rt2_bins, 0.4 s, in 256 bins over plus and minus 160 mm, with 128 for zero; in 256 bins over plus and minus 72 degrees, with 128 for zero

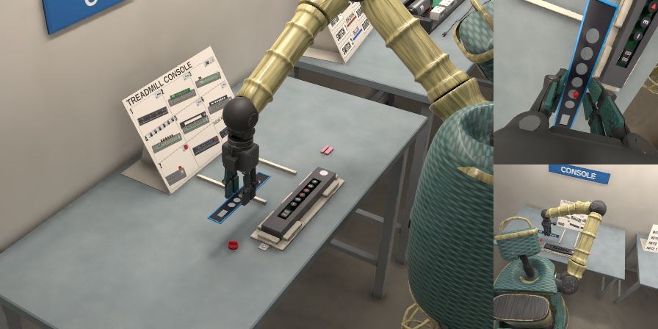R 635 15 121, 1 1 -100, -98 22 -1, 39. Base. Camera 136 1309 1171, 29 -77 -57, -94 -35 0

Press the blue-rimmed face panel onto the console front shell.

0 70 66 118 127 128 129 188 128 128 128
